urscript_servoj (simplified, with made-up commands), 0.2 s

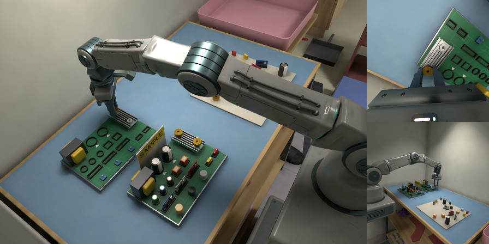R joints -13 68 -20 42 19 72 144, 765 77 61, 1 0 -100, -57 82 -1, 25. Torso joints 458. Base. Camera 164 503 774, 39 -52 -76, -84 -54 -6
servoj([-0.2280, 1.1895, -0.3504, 0.7298, 0.3359, 1.2565, 2.5196])
rq_move(197)
set_torso([0.458])
set_base([0.000, 0.000, 0.0000])

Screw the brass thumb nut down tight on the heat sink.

servoj([-0.2177, 1.1905, -0.3257, 0.7257, 0.3213, 1.2574, 2.4022])
rq_move(163)
set_base([0.000, 0.000, -0.0002])
